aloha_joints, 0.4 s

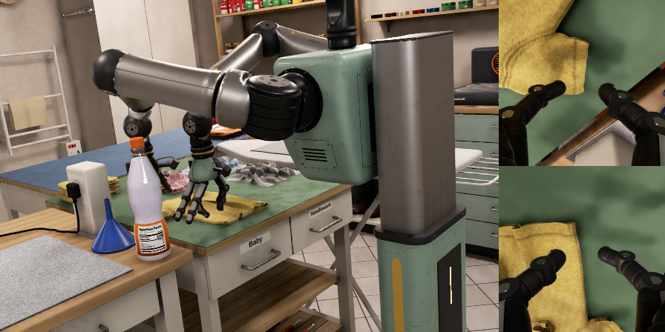R joints 113 -12 -111 94 -66 22 106, 415 114 910, 0 -6 -100, 0 100 -6, 32, tips 0 -26 145, 23 102 129, 0 24 147, -23 102 130. L joints 109 25 -121 85 -65 19 94, 611 166 906, 4 -6 -100, -56 82 -7, 32, tips 0 26 145, 23 -99 132, 0 -24 147, -23 -102 129. Torso joints 691. Base. Camera -607 1011 1347, 68 -70 -24, -73 -67 -10
[1.909, 0.443, -2.113, 1.484, -1.130, 0.333, 1.644, 0.26, 0.000, 0.026, 0.145, 0.023, -0.099, 0.132, 0.000, -0.024, 0.147, -0.023, -0.102, 0.129, 1.980, -0.209, -1.944, 1.641, -1.147, 0.381, 1.843, 0.25, 0.000, -0.026, 0.145, 0.023, 0.102, 0.129, 0.000, 0.024, 0.147, -0.023, 0.102, 0.130, 0.691, 0.000, 0.000, 0.000]

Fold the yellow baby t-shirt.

[1.880, 0.431, -2.127, 1.469, -1.102, 0.316, 1.647, 0.26, 0.000, 0.026, 0.145, 0.023, -0.103, 0.129, 0.000, -0.024, 0.147, -0.023, -0.102, 0.129, 1.941, -0.206, -1.970, 1.648, -1.131, 0.339, 1.845, 0.26, 0.000, -0.025, 0.145, 0.023, 0.102, 0.129, 0.000, 0.024, 0.147, -0.023, 0.103, 0.129, 0.691, 0.000, 0.000, 0.000]
